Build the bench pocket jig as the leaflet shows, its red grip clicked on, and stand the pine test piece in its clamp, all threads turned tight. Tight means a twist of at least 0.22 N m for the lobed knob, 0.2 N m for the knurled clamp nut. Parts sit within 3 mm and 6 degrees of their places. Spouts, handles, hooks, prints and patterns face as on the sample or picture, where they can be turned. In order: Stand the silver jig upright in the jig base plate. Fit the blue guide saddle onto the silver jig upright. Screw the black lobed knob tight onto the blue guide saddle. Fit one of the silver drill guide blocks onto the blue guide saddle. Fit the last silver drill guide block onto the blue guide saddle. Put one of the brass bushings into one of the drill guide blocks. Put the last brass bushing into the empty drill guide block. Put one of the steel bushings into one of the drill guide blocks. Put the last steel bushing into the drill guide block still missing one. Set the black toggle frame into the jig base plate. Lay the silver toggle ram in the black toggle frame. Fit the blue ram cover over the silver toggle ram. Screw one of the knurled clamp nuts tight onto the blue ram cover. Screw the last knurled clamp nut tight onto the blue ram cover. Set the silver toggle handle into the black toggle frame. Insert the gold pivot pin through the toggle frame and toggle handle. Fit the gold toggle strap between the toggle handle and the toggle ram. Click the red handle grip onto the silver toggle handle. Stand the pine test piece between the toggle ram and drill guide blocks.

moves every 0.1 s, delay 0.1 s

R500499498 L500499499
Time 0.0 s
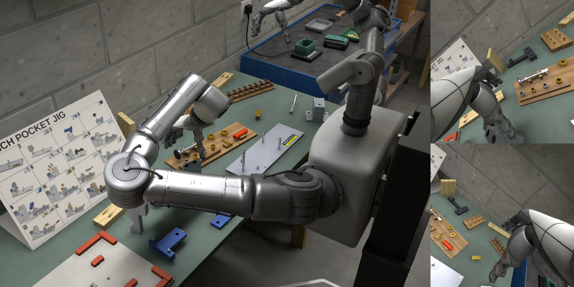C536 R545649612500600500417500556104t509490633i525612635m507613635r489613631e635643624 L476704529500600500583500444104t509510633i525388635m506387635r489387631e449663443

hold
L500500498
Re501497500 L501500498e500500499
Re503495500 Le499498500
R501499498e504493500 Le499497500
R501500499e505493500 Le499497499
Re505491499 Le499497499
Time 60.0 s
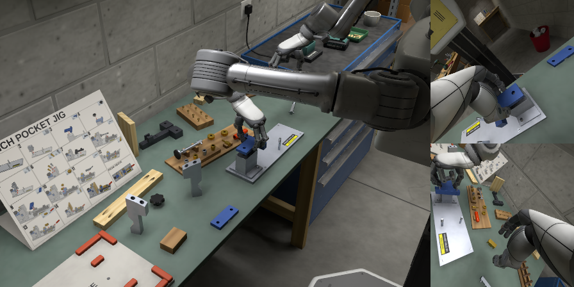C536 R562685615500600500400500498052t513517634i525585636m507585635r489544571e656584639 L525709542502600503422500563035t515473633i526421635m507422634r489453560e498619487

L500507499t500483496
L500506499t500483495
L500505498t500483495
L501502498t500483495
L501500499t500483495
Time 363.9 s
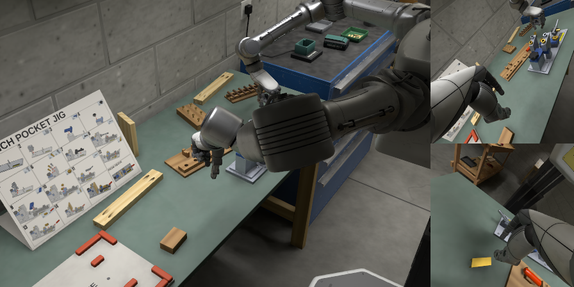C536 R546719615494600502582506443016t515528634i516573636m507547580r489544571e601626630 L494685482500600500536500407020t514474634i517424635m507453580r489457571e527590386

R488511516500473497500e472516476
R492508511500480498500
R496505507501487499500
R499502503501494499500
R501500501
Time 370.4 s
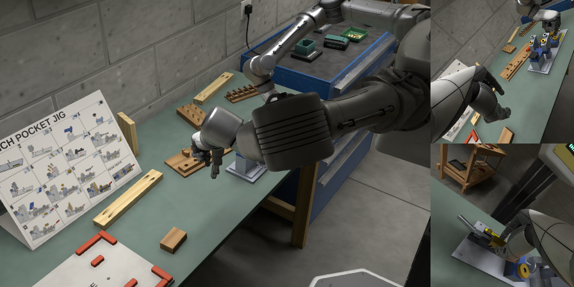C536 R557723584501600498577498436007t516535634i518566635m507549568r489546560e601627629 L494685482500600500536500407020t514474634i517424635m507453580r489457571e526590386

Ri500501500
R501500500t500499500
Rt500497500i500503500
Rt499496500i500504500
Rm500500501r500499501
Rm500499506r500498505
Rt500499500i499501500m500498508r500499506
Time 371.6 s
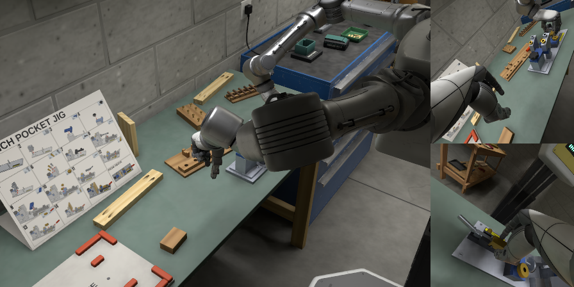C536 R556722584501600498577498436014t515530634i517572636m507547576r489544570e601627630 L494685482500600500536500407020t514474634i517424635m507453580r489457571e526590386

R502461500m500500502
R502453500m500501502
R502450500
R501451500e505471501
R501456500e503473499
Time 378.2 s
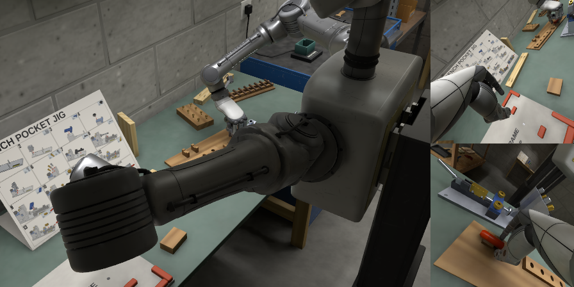C536 R516729580500600500567500426015t515529634i517572636m507547580r489544571e565627598 L435685439500600500537500407020t514474634i517424635m507453580r489457571e467590343

hold
hold
hold
Rt501503500i500496500
Rt501504500i500495500
Ri500495500
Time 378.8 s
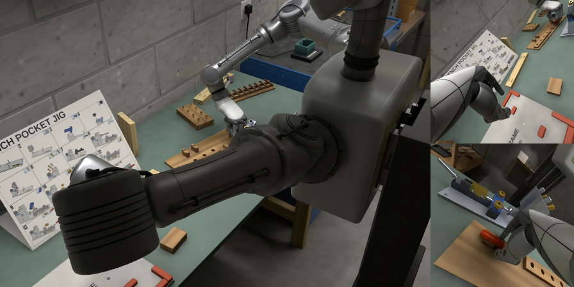C536 R516729580500600500567500426013t515530634i517570636m507547580r489544571e565627598 L435685439500600500537500407020t514474634i517424635m507453580r489457571e467590342

Rt500503501i500494500
Rt500503501i500495500
Rt501504500i501494500
Rt500502499i500497499
Rt501509497i502490497m500500499r500500499
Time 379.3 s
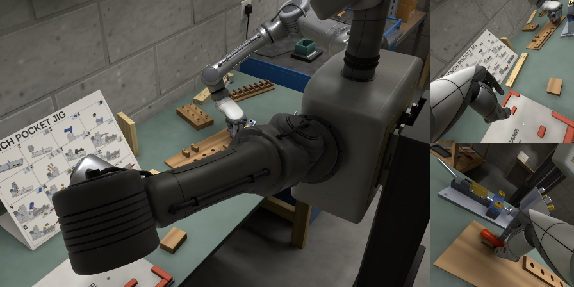C536 R516729580500600500567500426006t516534635i517565636m507547580r489544571e565627598 L435685439500600500537500407020t514474634i517424635m507453580r489457571e467590342

Rt502516495i503483494m500500496r500500497
Rt502521493i504479492
R501495500t502520493m500500497r500500497
R501489500t502521493m500500497r500500497
R501484500t502520493m500500497r500500497
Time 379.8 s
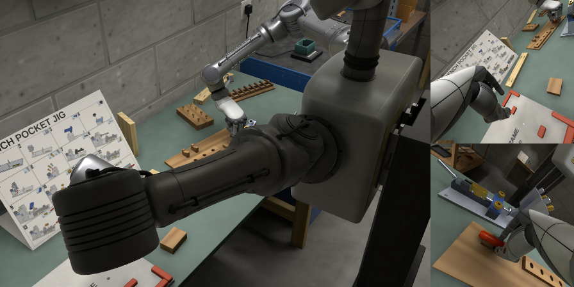C536 R516729580500600500567500426004t516535634i519563636m507547576r489544568e565627599 L435685439500600500537500407020t514474634i517424635m507453580r489457571e467590342

R502483500t502520493m500500497r500501497
R502486500t502520493m500500497r500501497
Rt503520493m500500497r500501497
Rt503520493m500500497r500501497
Rt503520493i502479491m500500497
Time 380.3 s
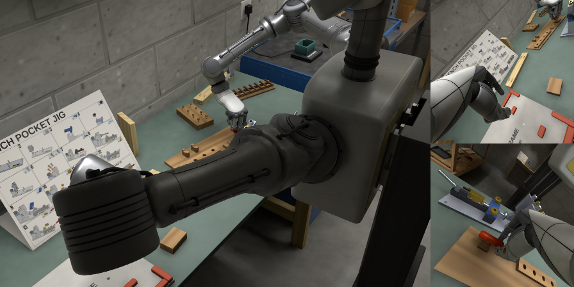C536 R516722580499600500567500426004t516536634i519563636m507548571r489545562e567623599 L435685439500600500537500407020t514474634i517424635m507453580r489457571e467590342

hold
R505497501501500499500t503520494m500501498r500501499
R512493505502499499500
R523488510503499498500
R535483515505498496500e521482505
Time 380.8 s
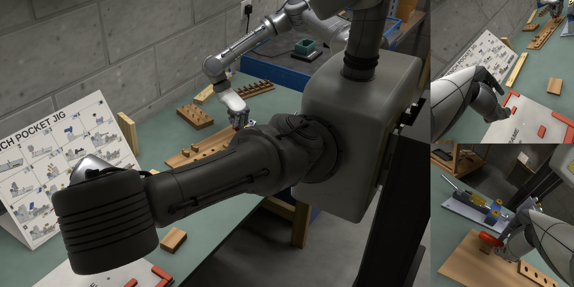C536 R519720582501600502568501427005t516535634i519563636m507549568r489546560e569622600 L435685439500600500537500407020t514474634i517424635m507453580r489457571e467590342

R544482519506497495500e526480505
R547485522506497494500e528482504
R549489522506497494500e529486503
R549492522507497494500
R549494522507498494500t504521493i501481492
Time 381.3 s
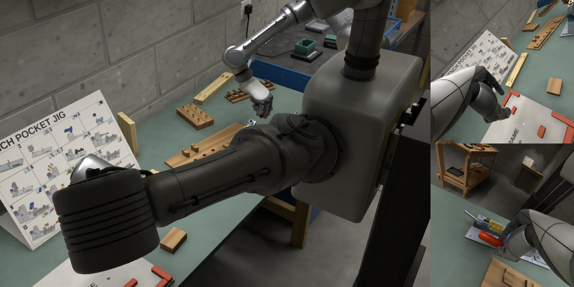C536 R542713593509599512572502430005t516535634i519563636m507549567r489546560e584612602 L435685439500600500537500407020t514474634i517424635m507453580r489457571e467590343

R548496522506498494500
R547498521506498494500
R545498520506497494500
R541501518506497494500e519495498
R537507516506498494500
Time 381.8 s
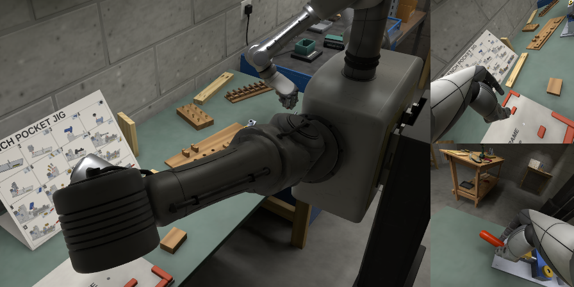C536 R567712605518596524575502434005t516535634i517563635m507549567r489546560e601609602 L435685439500600500537500407020t514474634i517424635m507453580r489457571e467590343

R526512511505498495500
R512515504
R503513500
R500507499
hold
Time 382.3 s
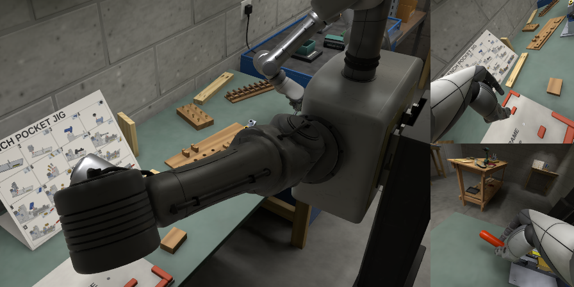C536 R576718609522593529576502435005t516535634i517563635m507549567r489546560e603611602 L435685439500600500537500407020t514474634i517424635m507453580r489457571e467590343

hold
hold
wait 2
R500499499
hold
hold
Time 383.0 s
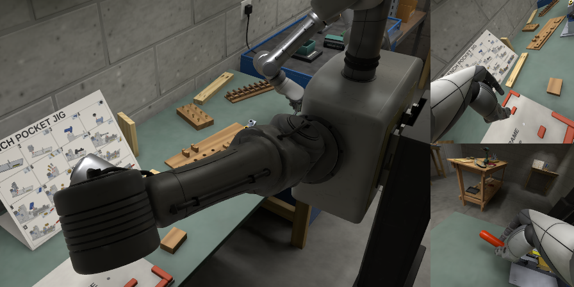C536 R575718609522593529576502435005t516535634i517563635m507549567r489546560e603611602 L435685439500600500537500407020t514474634i517424635m507453580r489457571e467590343

hold
R500499499501497498500
R500499499501494496500
R498501497
R497502494500498499500
R497502493
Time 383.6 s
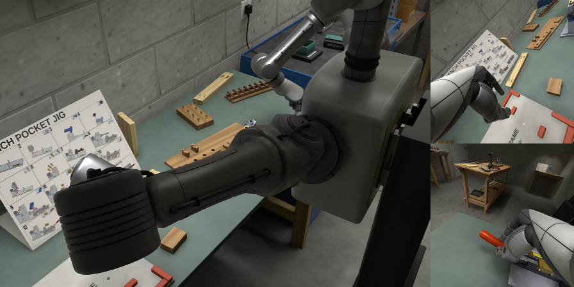C536 R575718609524592531580500440005t516535634i517563635m507549567r489546560e601612603 L435685439500600500537500407020t514474634i517424635m507453580r489457571e467590343

R497502494
R498501496
hold
hold
hold
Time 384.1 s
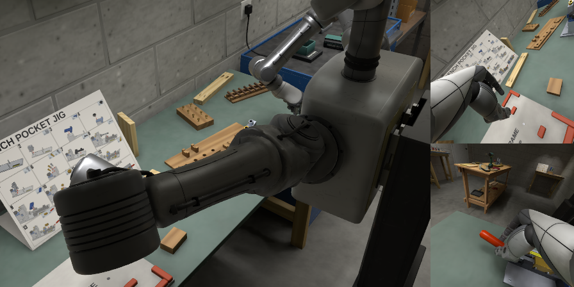C536 R574719606524592531580499440005t516535634i517563635m507549567r489546560e599613603 L435685439500600500537500407020t514474634i517424635m507453580r489457571e467590342

hold
R499501497
R497502494
R496502493499500501500
R496502493
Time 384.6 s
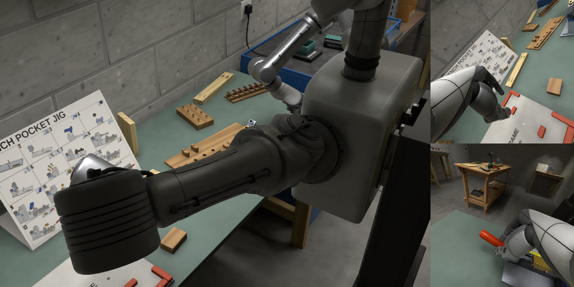C536 R572720605524592531580499440005t516535634i517563635m507549567r489546560e598614603 L435685439500600500537500407020t514474634i517424635m507453580r489457571e467590342

R497502493
R496502492500501500500
R496502493
R496502493
R496502494500500501500
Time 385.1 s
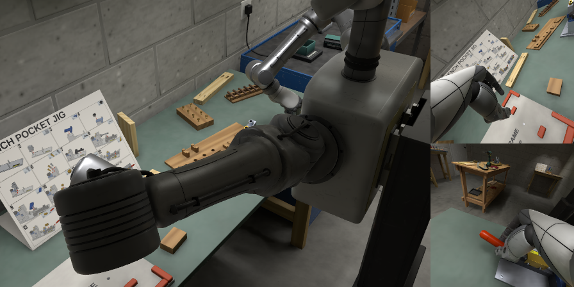C536 R570721602524592530580499439005t516535634i517563635m507549567r489546560e596615603 L435685439500600500537500407020t514474634i517424635m507453580r489457571e467590342

R497501494
R499500496
hold
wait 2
Rt503516495i502486495
Rt501506499i501495499
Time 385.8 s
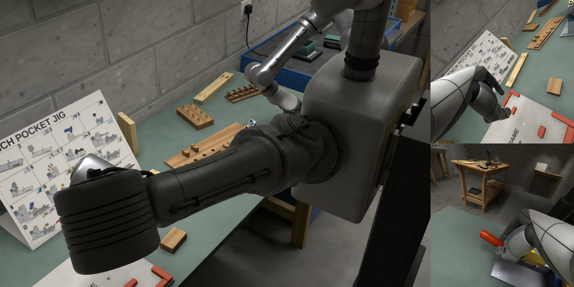C536 R569722600523593530580500439005t516535634i517563635m507549567r489546560e595616603 L435685439500600500537500407020t514474634i517424635m507453580r489457571e467590342

Rt500499500i500501500
hold
Rt500499500
Ri500500499
Rt500498500i500503500
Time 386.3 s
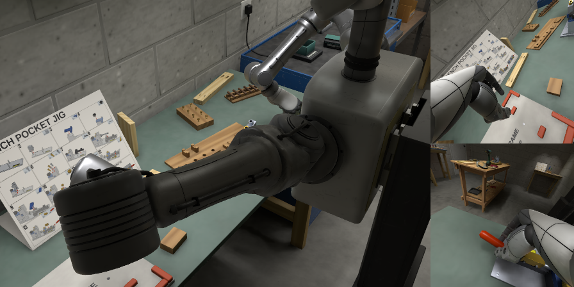C536 R569722600523593530580500439008t516533635i517565636m507549567r489546560e595616603 L435685439500600500537500407020t514474634i517424635m507453580r489457571e467590342

Rt499494499i499508499m500499503r500499503
Rt499495499i499507500m500499505r500499506
Rt500498500m500499508r500499506
Rm500499507r500499506
Rm500501504r500499505
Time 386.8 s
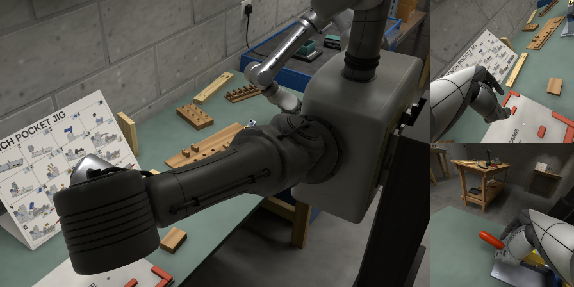C536 R569722600523593530580500439016t515528634i516573635m507547574r489545566e595616603 L435685439500600500537500407020t514474634i517424635m507453580r489457571e467590342

R501499501t500501500i500499500m500500502r500499504
R504497505m500500502r500499502
R508495509m499500502e505495500
R513493513m499500502e508491499
R515492516m500500502
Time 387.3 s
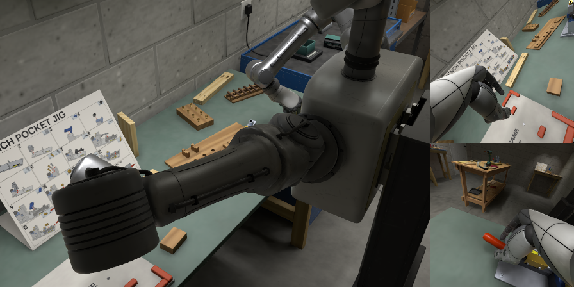C536 R571721603523593530580500439015t515529634i516572635m507547578r489543571e597615603 L435685439500600500537500407020t514474634i517424635m507453580r489457571e467590343

R515491518m500500502
R515490518
R513492515
R510494511
R505496506
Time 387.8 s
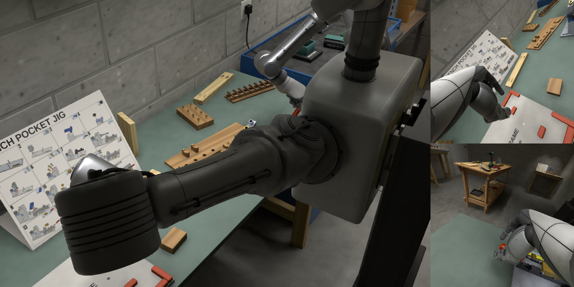C536 R578717611523593530580500439015t515529634i516572635m507547580r489543571e604611602 L435685439500600500537500407020t514474634i517424635m507453580r489457571e467591342

hold
hold
R501499499
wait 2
Rt501504500i500497500
Rt501506500i500495500
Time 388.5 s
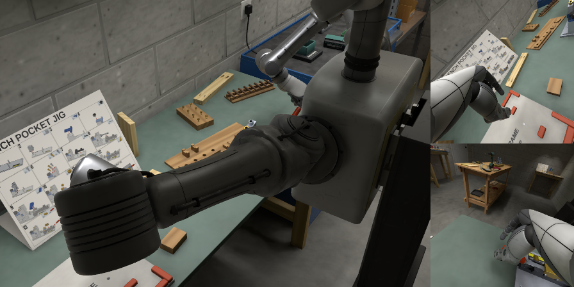C536 R579716612523593530580500439015t515529634i516572635m507547580r489543571e605610602 L435685439500600500537500407020t514474634i517424635m507453580r489457571e467591342

Ri500495500
Rt501505500i501495500
Rt501504500i501495500
Rt501504500i501495500
Rt501504500i500495500
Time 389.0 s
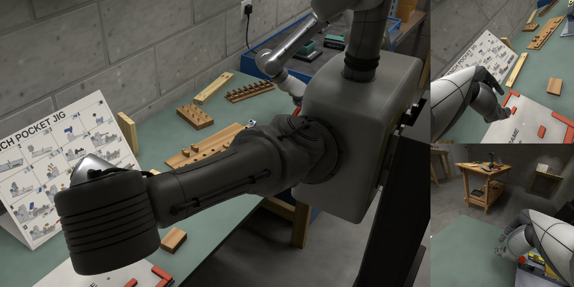C536 R579716612523593530580500439003t516537634i517565636m507547580r489543571e605610602 L435685439500600500537500407020t514474634i517424635m507453580r489457571e467591342

Rt501504500i500495500
Rt501504500i500495500
Rt501504500i501494500
R500500499t501504500
R499500497t500503499i500496499
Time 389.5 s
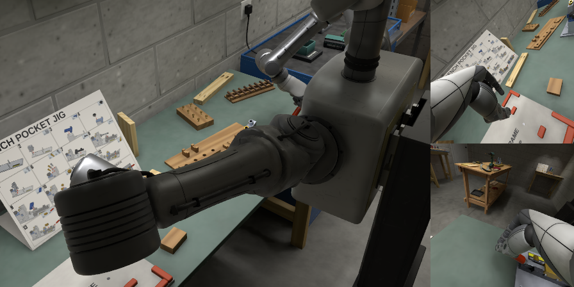C536 R579716612523593530580500439000t517543635i518557636m507547580r489543571e605610602 L435685439500600500537500407020t514474634i517424635m507453580r489457571e467591342

R498501496t501512496i502486495m500500498r500500498
R497501495t502515495i503484494m500500496r500500497
R497502495t500505498i501494498r500500497
R497502494t501503499i501496499m500500497r500500497
R497502493m500500497r500500497
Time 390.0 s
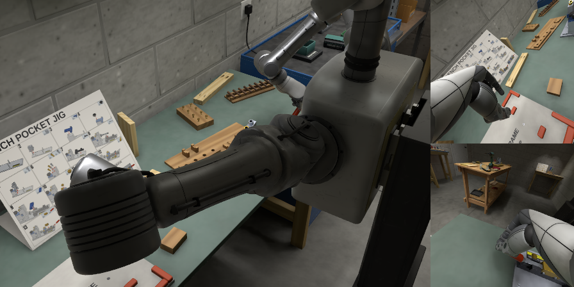C536 R578717611523592530579500439000t518544634i519556636m507547577r489543568e604611602 L435685439500600500537500407020t514474634i517424635m507453580r489457571e467591342

R496502492t502512495i502486494m500500497r500501498
R494503491t505522490i504475488m500500497r500501498
R494504490t505526487i505471485m500500497r500501497
R493504488t503526488m500500497
R492505486t503526488m500500497r500501497
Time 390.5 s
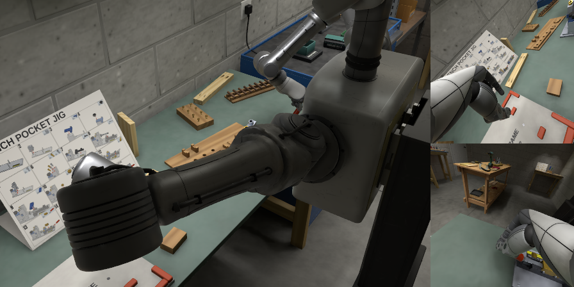C536 R577717611524592531579500439000t518546633i518556636m507547572r489545564e603611602 L435685439500600500536500407020t514474634i517424635m507453580r489457571e467591343

R492505485t503526489m500501497
Rt503525488r500501498
Rt503525488m500501499r500501499
Rt503525488
Rt503525488m500501499
R493503488t503525488
R497501493t503525488
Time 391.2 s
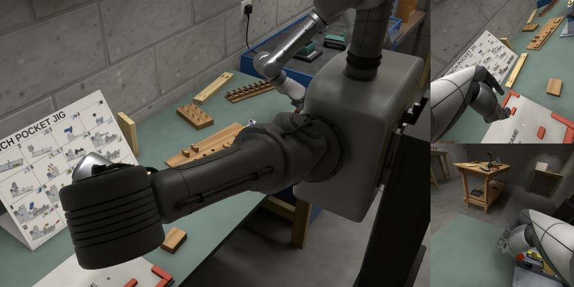C536 R577718611524592531579500438000t518547633i518556636m507549568r489546561e603611602 L435685439500600500537500407020t514474634i517424635m507453580r489457571e467591343

R500499497t503525488
R503497502t503525488
R504496503t503525488
R504497502t503525488
Rt503525488
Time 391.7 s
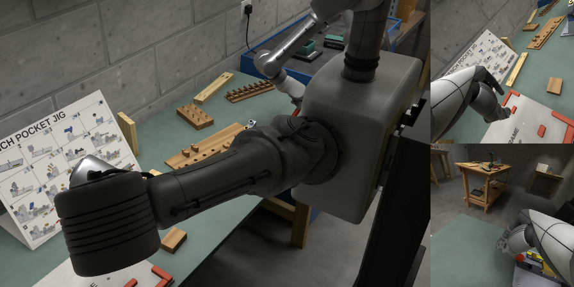C536 R577716612523593530580500439000t518547633i518556636m507549567r489546561e604611602 L435685438500600500537500407020t514474634i517424635m507453580r489457571e467591342

Rt503525488
Rt503525488
Rt503525488
Rt503525488
Rt502524489i505472486m500500501
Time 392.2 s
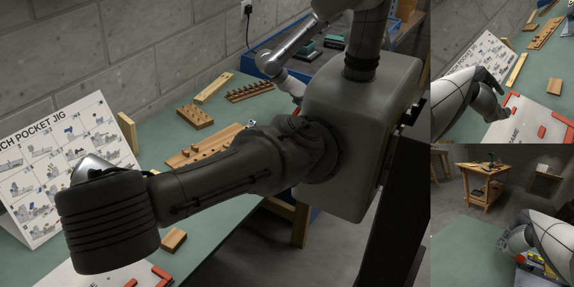C536 R578716612523593530580500439000t518547633i518556636m507549567r489546561e605611602 L435685439500600500537500407020t514474634i517424635m507453580r489457571e467591342

Rt503511494i503485493m500499504r500499503
Rt499492499i500505499m500499506r500497507
Rt497482500i497517500m500499510r500499508
Rt497483501i498517501m500499509r500499506
Rt498489501i498512501m500499505r500499504
Rm500500502
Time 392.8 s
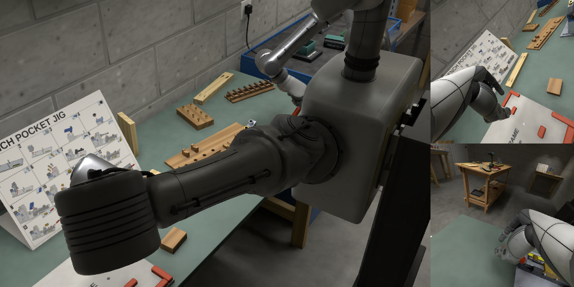C536 R578716612523593530580500439011t516532633i517569636m507547578r489544569e605611602 L435685439500600500537500407020t514474634i517424635m507453580r489457571e467591342

hold
R500500498
R496503493t500501500
R493505489
R491506487
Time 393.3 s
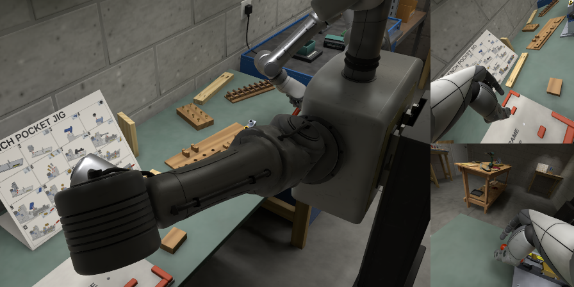C536 R577717610523593530580500439016t515529634i517573636m507547580r489543571e604611602 L435685439500600500537500407020t514474634i517424635m507453580r489457571e467591342

R492505489
R496502493
hold
hold
hold
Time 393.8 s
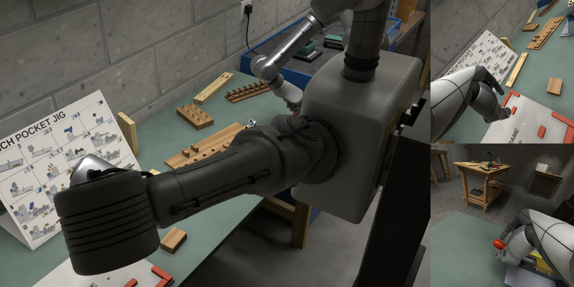C536 R574719607523592530580500439015t515529634i517573636m507547580r489543571e601613603 L435685439500600500537500407020t514474634i517424635m507453580r489457571e467591342

Rt500500501i500498500
Rt500503501i500495500
hold
Rt501505500i500495500
Rt501506500i500495500
Ri501495500
